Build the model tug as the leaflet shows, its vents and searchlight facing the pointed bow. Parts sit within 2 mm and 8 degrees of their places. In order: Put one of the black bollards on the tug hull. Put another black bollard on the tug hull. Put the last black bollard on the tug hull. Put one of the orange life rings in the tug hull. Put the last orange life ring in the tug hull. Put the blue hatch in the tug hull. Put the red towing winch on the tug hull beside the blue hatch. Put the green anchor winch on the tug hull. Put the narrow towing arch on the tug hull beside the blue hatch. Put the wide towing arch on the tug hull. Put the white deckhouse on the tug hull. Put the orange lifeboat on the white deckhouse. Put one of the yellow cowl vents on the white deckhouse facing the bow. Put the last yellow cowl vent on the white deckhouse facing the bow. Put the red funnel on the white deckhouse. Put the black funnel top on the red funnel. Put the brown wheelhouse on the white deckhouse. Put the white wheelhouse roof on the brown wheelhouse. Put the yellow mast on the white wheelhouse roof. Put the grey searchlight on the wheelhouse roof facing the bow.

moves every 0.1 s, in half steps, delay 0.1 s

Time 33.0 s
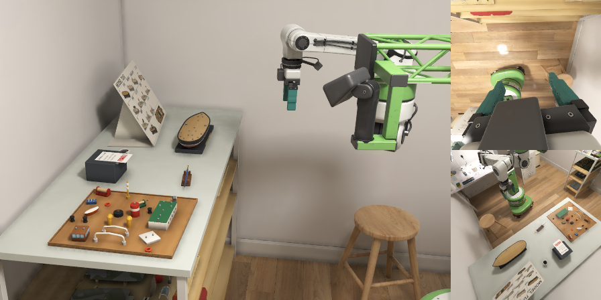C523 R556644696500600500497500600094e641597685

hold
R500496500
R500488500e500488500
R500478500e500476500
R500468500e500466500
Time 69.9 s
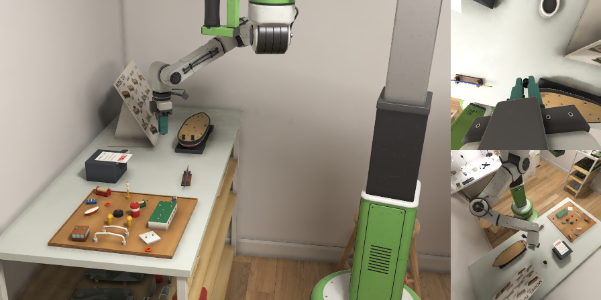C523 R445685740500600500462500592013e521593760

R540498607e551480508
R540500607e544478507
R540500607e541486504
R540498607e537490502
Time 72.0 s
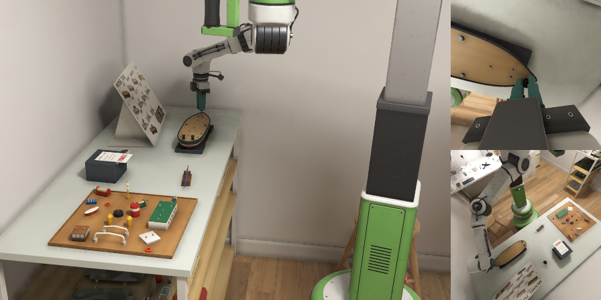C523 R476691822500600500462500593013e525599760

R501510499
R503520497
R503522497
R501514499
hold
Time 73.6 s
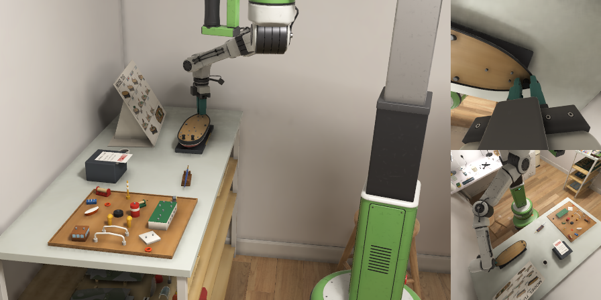C523 R476695822500600500462500593020e524602759

R499468496e518472508
R494466481e528462510
R486476461500502500511
R476488435500504500500
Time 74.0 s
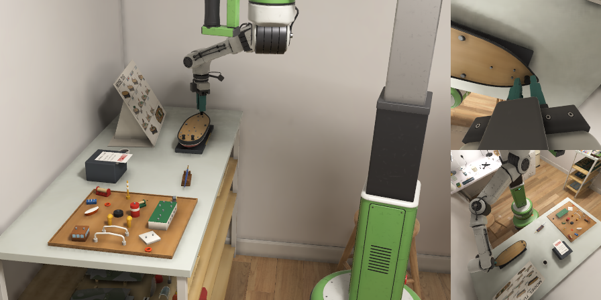C523 R475690819500600500462500593020e529596761

R471494413500506500500
R465498402499506501500e528480504
R464500398499506501500e517478504
R463500396500506500500
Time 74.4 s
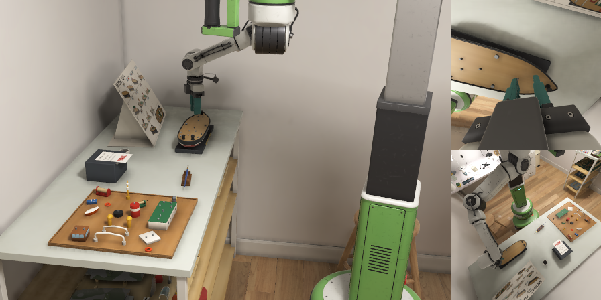C523 R468689800500600500466500594031e535591762

R463500393500506500500
R462498395499508501500
R463500396497508500500e489498499
R463500396499506499500e480500499
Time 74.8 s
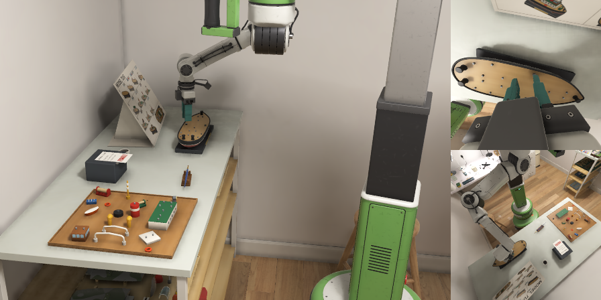C523 R460689778500600500471500596031e535591762

R463500396500506500500e475506499
R464500395500506500500e473512497
R463500396499506501500e465512497
R463500396499506501500
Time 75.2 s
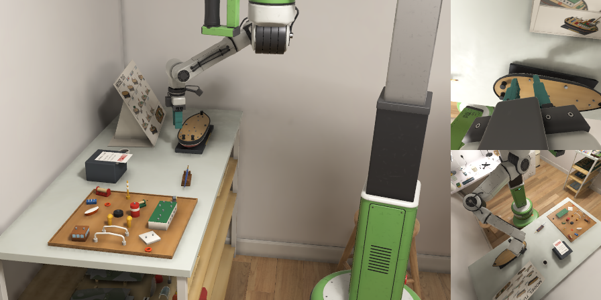C523 R452689755500600501475499597031e528592761

R463500396499508499500
R463498396500508500500
R463500396500506500500e445522487
R464500395500506500500e439524483
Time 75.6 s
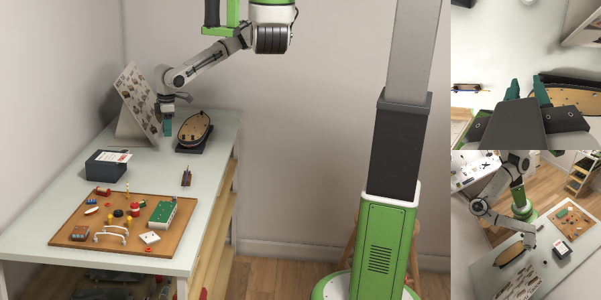C523 R445689733500600500481500598031e518597759

R463500396500506500500e435526478
R463500396500506500500e435526475
R463500396499506501500e429526469
R464500395499506501500
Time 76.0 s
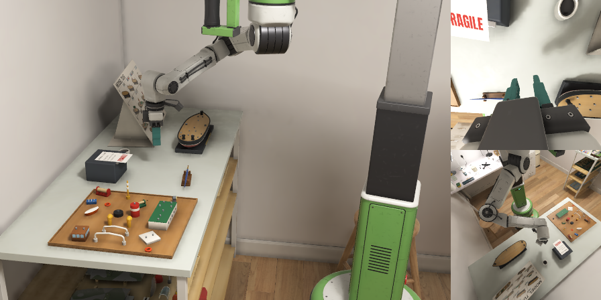C523 R437689711500600501485499599031e503603754

R464498398500506500500
R463498396500506500500
R463500396500506500500e423522448
R464500398500506500500e425518444
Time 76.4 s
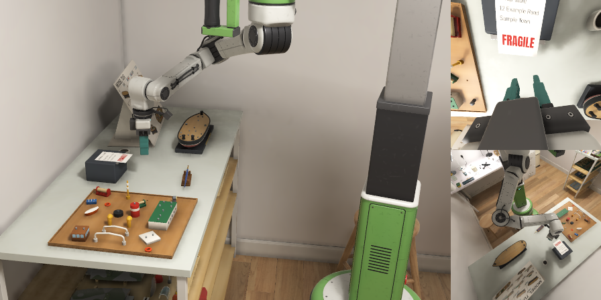C523 R429689688500600500490500599031e487609744

R463500396500508500500e428518438
R463500396499508501500e431520433
R463500396499506501500e434518430
R464500398500506500500e436516423
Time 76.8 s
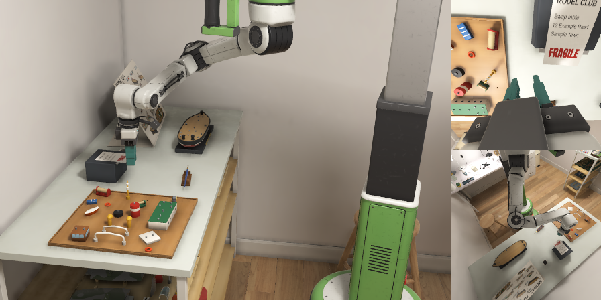C523 R421689666500600500495500600031e472613729

R464504398500506500500e439514418
R464512398499506501500e446516414
R467524403499506501500e455518414
R476540425
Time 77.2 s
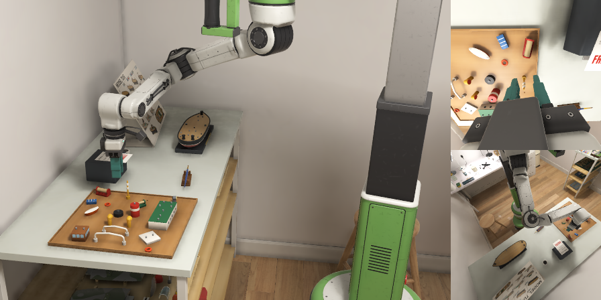C523 R413691644500600500500500600031e460616711

R483550451
R491548478
R496536493
R500520500
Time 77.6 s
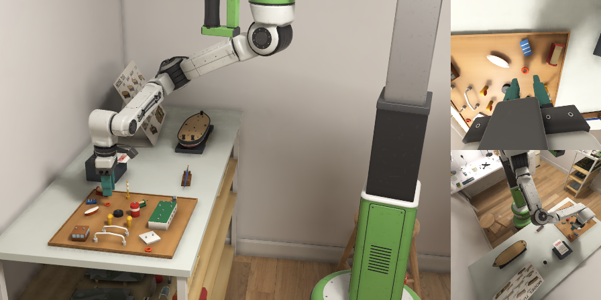C523 R410701635500600500501500600031e458621702

hold
hold
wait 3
R500498503
hold
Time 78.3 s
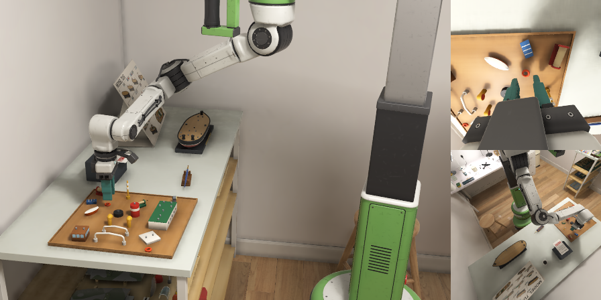C523 R410703635500600500500500600031e459622702

R500498500
hold
hold
R501512501
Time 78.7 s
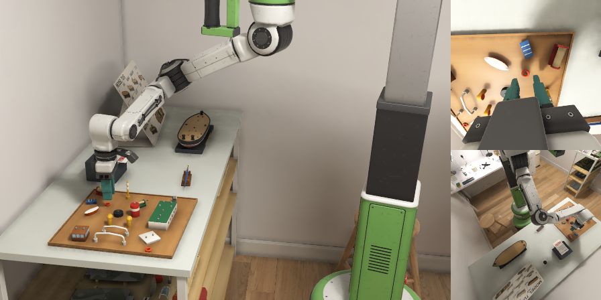C523 R410702635500600500500500600031e459622702

R503526500
R501532499
R501530499500500500497e501508489
R501522499
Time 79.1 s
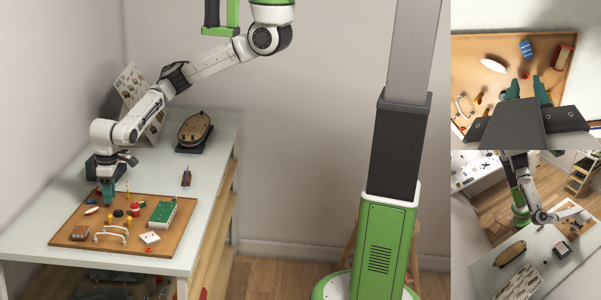C523 R410708635500600500501500600031e460624700

R500512500
hold
hold
R500500500500500500497
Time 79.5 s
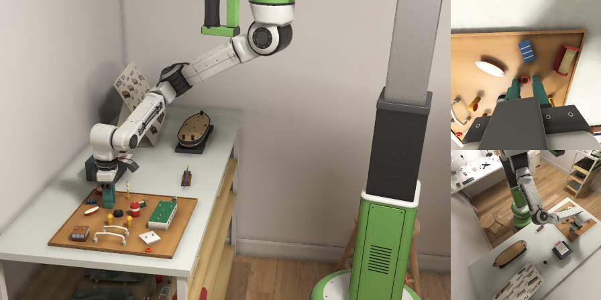C523 R410710635500600500500500600028e460625700

hold
R500498500500500500497
hold
R500498500500500500497
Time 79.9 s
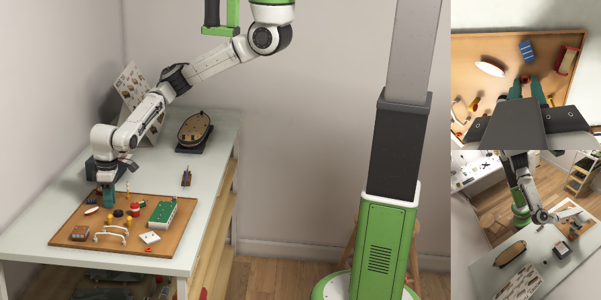C523 R410710635500600500500500600022e460625700

hold
R500500500500500500497
hold
R501496501
R501480501500500500497
R501458501
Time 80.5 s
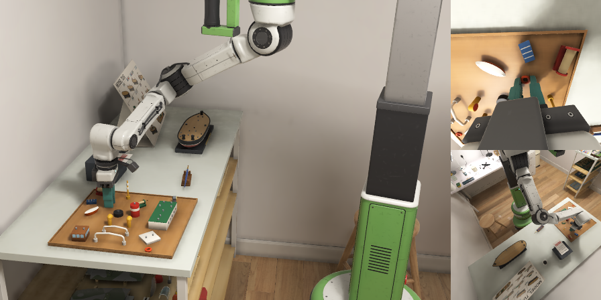C523 R410710635500600500500500600019e460624701

R504434510
R509418525e496458544
R517418549
R526430571
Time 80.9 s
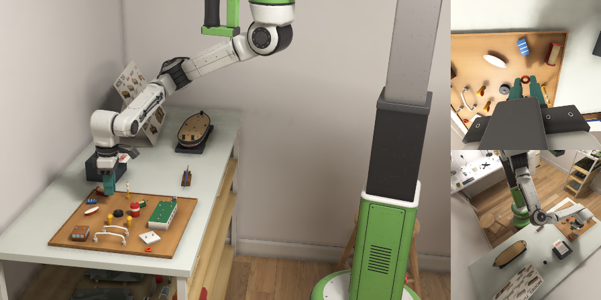C523 R411695639499600500500500600019e460617710

R532454589501502499500
R534476601501504499500e552482585
R536492605e561486582
R537498607499502499500e567484580
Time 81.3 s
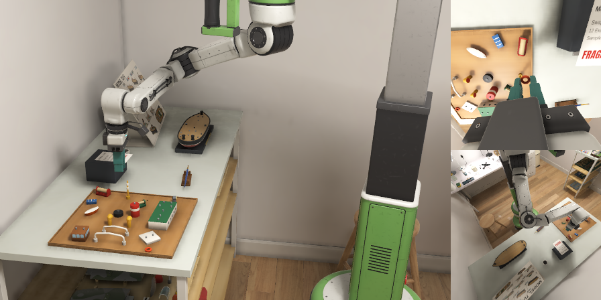C523 R418686658499600500502500600019e471613728

R538500605499502499500e571486573
R538500605500504500500e574486568
R537500607e573482560
R537500607501502499500
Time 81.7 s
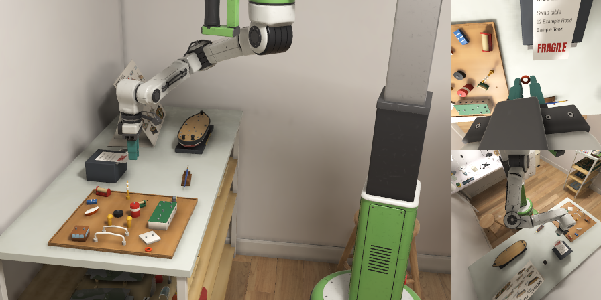C523 R426686681500600499504501600019e487610743

R537500607501502499500
R537500607500504500500
R537500607e577476541
R538498605501502499500e572472535
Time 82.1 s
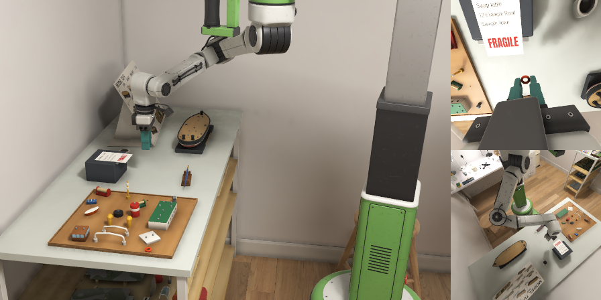C523 R434687704500600500506500600019e504606753

R538498605501502499500e572474529
R537500607500504500500e570476523
R537500607e566478519
R536498605500502500500e560478516
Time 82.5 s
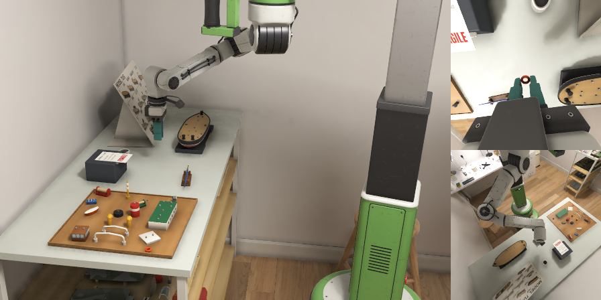C523 R442687727500600500508500600019e519600759

R537498607500504500500e557478513
R536500605e549478510
R538500605
R538500605501502499500
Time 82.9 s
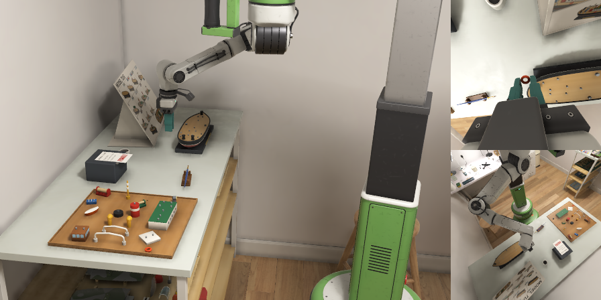C523 R450687750500600499510501600019e531596761

R537498607501504499500
R536498605
R536498602500502500500e520492501
R533500597501504501500e514492501
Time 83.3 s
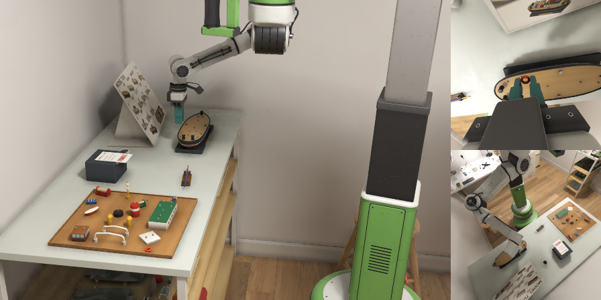C523 R459686775500600500512500599019e537595761

R527508578e506498500
R520516555
R508524527500500500500
R504526510
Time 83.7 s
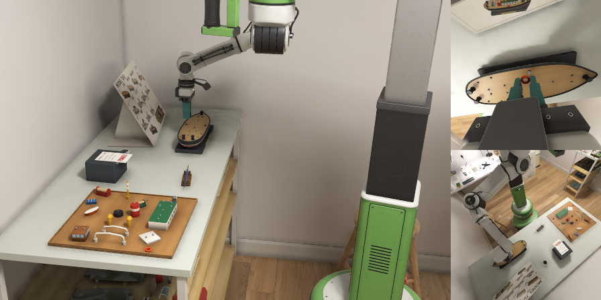C523 R463689788500600500513500599019e537596761

R501516501
hold
R499500499
hold
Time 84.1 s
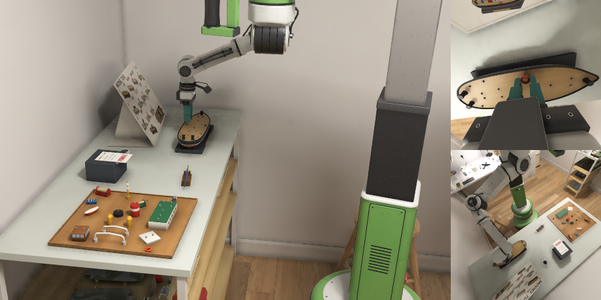C523 R463692788500600500513500599019e537597761

hold
hold
R501510499
R500520497
R500520497
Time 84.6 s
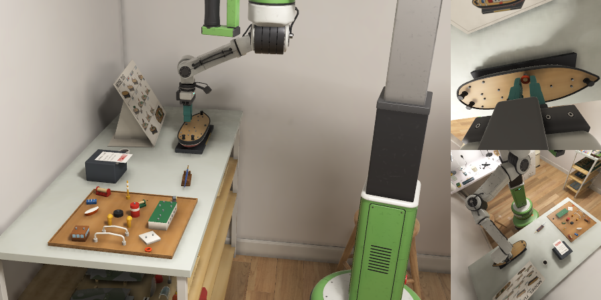C523 R463693788500600500513500599019e536599760

R500512500
R501506501
hold
hold
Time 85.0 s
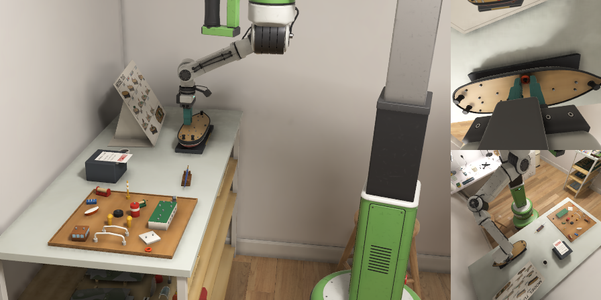C523 R463696788500600500513500599019e536600760

hold
R500502500500500500508
R500504500
hold
hold
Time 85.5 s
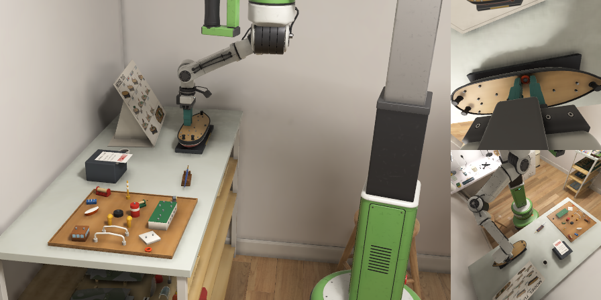C523 R463697788500600500513500599019e536601760

hold
hold
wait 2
R499482496
R499466490
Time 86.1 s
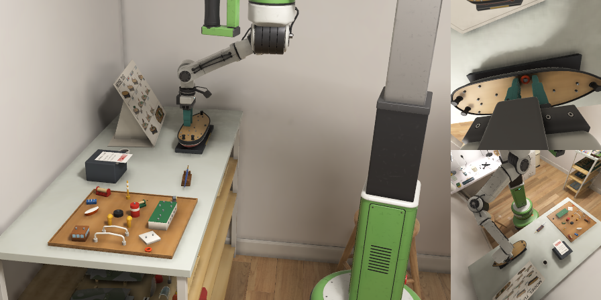C523 R463695788500600500513500599027e536600760

R499464469500494500500e514470506
R496472442500488500504
R493484415500480500500
R494494398500476500500
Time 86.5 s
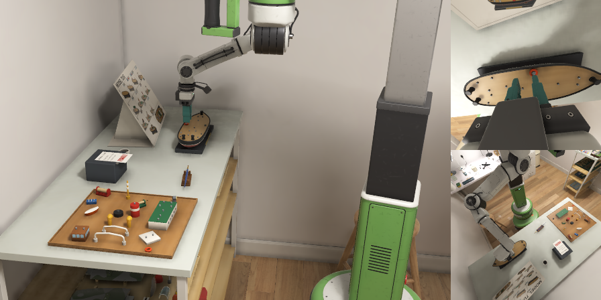C523 R462689779500600500507500600027e539595761

R494498389499472499500e503496500
R494498389499472499500e493496501
R492500389500472500500e487500501
R492502389500472500500
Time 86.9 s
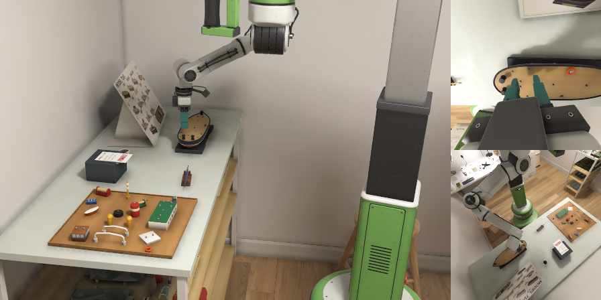C523 R461689756500600501487500599031e539595761

R492500389500472500500
R494500389497472500500
R493500391497472500500
R493500391500472500500e449514495
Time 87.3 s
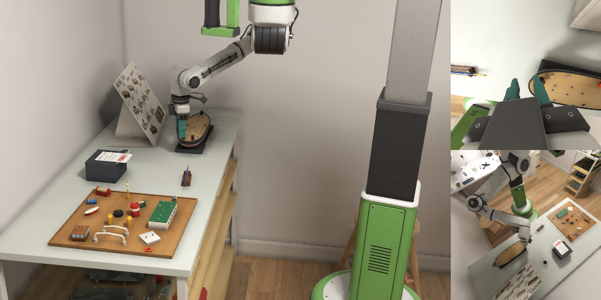C523 R459689732500600500466500594031e533599760

R493500388500472500500
R492498389500472500500
R492500389500472500500
R492500389500472500500
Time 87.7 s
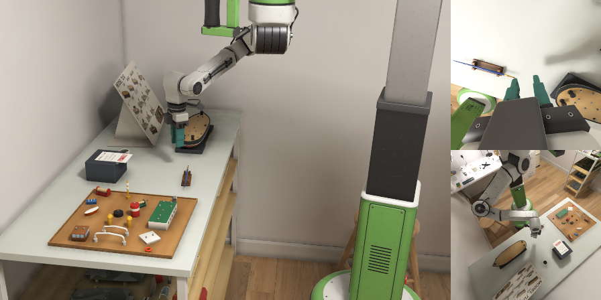C523 R458689708500600501448499585031e519603758

R494500389499472499500
R494500389499470499500e415524469
R493500391500472500500e411524461
R492500389500472500500e410528451
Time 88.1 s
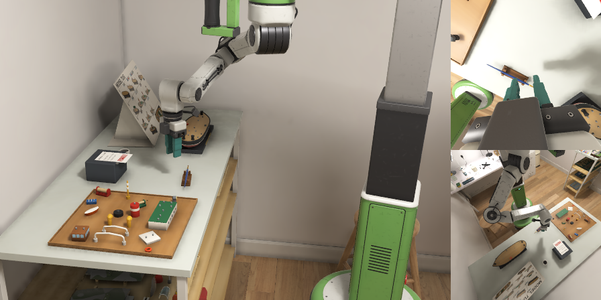C523 R456689684500600500431500572031e501609751

R492498389499472501500e412528444
R493498391499472501500
R494500389500472500500
R494500389500472500500
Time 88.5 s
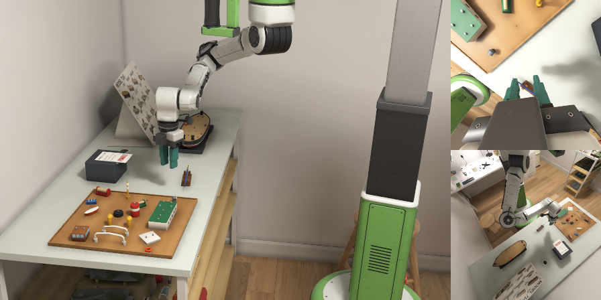C523 R455689661500600500417500556031e482615737

R492500389500472500500
R493498391500472500500e424512410
R492498389500472500500e428508406
R493500391499472501500e437506403
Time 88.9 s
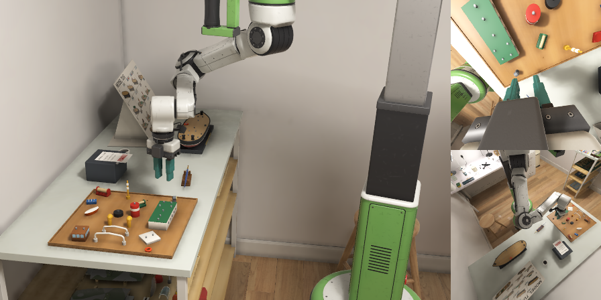C523 R453689637500600501407500537031e465619717

R494500389497472500500
R494498389499472499500
R493498391500472500500
R493500391499472501500
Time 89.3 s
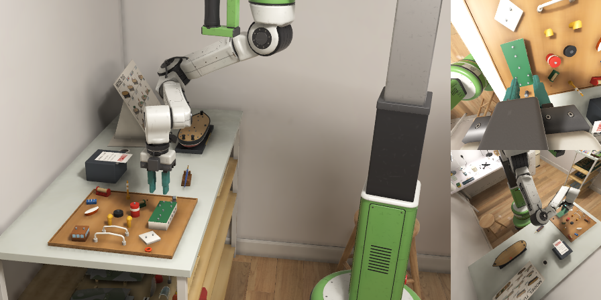C523 R452689613501600500401501517031e455620695

R493500391499472501500e470490392
R493504391500472500500e476486390
R491512392499472501500e487492390
R494524398499476501500e500502398
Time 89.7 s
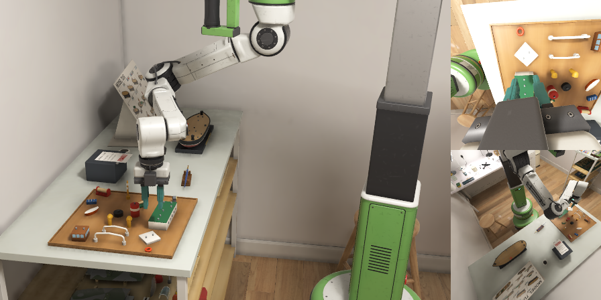C523 R450690589500600501400500496031e450618671

R496538420500486500500e509510417
R497550449e516520443
R497548476e514522471
R499538493e510518491
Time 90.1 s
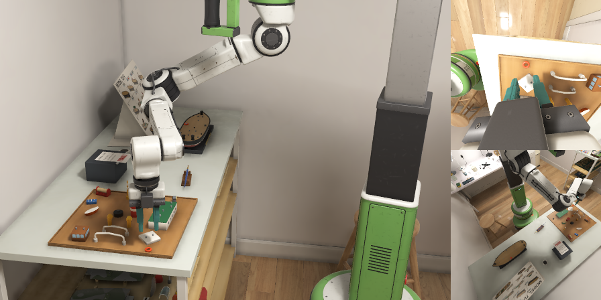C523 R449699574500600501401501487031e453621657

R500520500
R499506501499500501500
hold
hold
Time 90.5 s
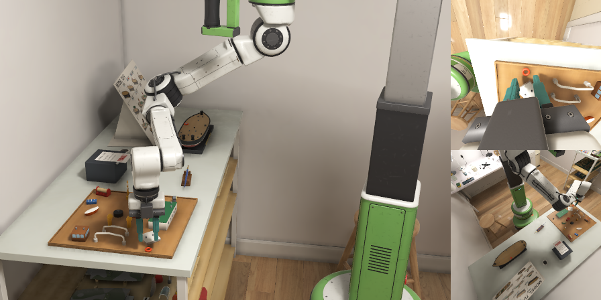C523 R449703574500600500401500487031e453622657

hold
R500506500500512500500
R500512500500522500500
R500518500500518500500
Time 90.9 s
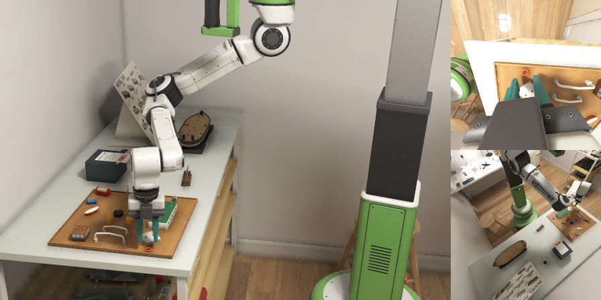C523 R449704574500600500400500495031e454624657

R500520500500512500500
R500522500
R500524500500502500497
R503518500
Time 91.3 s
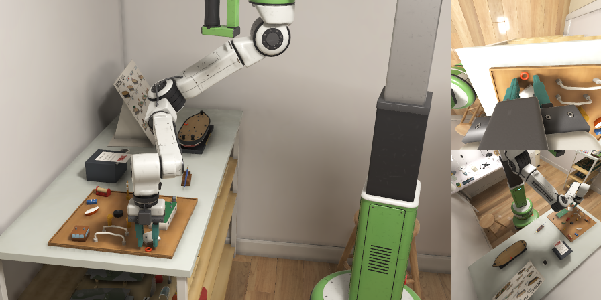C523 R449709574500600500400500501031e456627656

R501510501
R500504500
R500500500500500500497
hold
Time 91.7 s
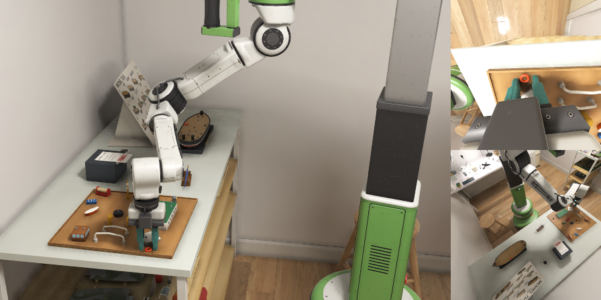C523 R449710574500600500400500501025e456627656

R500498500500500500497
R500500500
R500500500500500500497
hold
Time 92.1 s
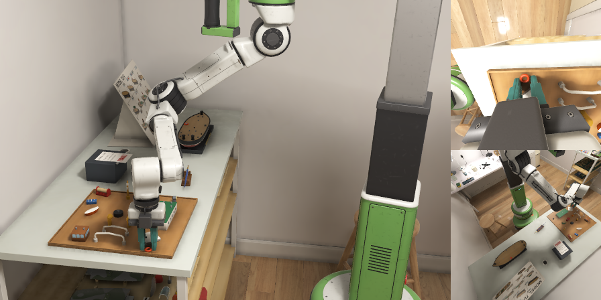C523 R449710574500600500400500501019e456627656

R500500500500500500497
hold
R500500500500500500497
R500496500
R500480500e491486505
R500456503e485476511
R501432513e480470526
